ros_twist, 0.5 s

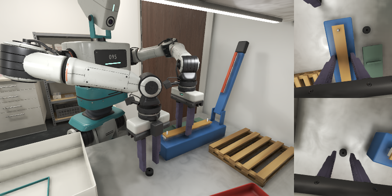R 525 -198 48, 0 0 -100, 25 97 0, 42. L 550 4 87, 0 0 -100, -91 41 0, 46. Base. Camera 759 -511 398, -58 75 -31, 79 61 -1

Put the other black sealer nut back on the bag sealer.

right_twist: {linear: {x: 0.000, y: 0.000, z: 0.000}, angular: {x: 0.00, y: 0.00, z: 0.00}}
right_gripper: {position: 0.042}
left_twist: {linear: {x: -0.043, y: 0.003, z: 0.081}, angular: {x: -0.01, y: 0.01, z: 0.25}}
left_gripper: {position: 0.043}
cmd_vel: {linear: {x: 0.000, y: 0.000}, angular: {z: 0.000}}
